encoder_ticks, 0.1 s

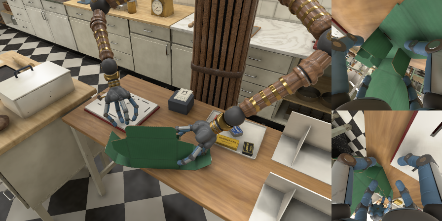R joints 71 75 -122 105 68 -30 -104, 653 -294 80, 39 41 -82, -80 60 -8, 80, tips 0 -49 179, 50 0 179, 0 50 179, -50 0 179. L joints 39 78 -131 92 127 -3 -60, 700 37 71, 30 -69 -66, -20 63 -75, 134, tips 0 71 178, 85 -1 178, 0 -82 179, -84 1 179. Torso joints 518. Base. Camera 1333 276 863, -69 -33 -65, -41 91 -3
2861,2898,661,3239,2827,1702,867,80,0,-49,179,50,0,179,0,50,179,-50,0,179,2497,2941,558,3097,3498,2016,1363,134,0,71,178,85,-1,178,0,-82,179,-84,1,179,518,0,0,2048

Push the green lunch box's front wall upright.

2862,2915,676,3180,2957,1703,789,80,0,-49,178,50,0,179,0,50,179,-50,0,179,2513,2912,577,3089,3488,2001,1347,149,0,86,178,83,0,178,0,-82,179,-82,0,179,516,0,0,2048
